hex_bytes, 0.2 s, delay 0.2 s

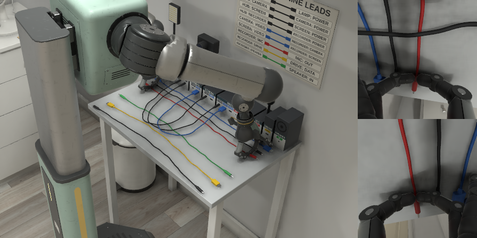R 288 1155 1292, 20 98 -7, 76 -11 64, 0, tips 0 -12 128, 23 91 138, 0 5 130, -23 91 139. L -101 1155 1725, -5 97 22, -74 11 -66, 2, tips 0 8 128, 23 -100 132, 0 -12 129, -23 -97 134. Base. Camera 1156, 1 61 79, 100 -2 0

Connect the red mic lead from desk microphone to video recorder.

7FA8087DC800800800FFF8008008008007EB8088008008008008008007F87FB7E1800800800FFF80080080080083082380080080080081280D800800800
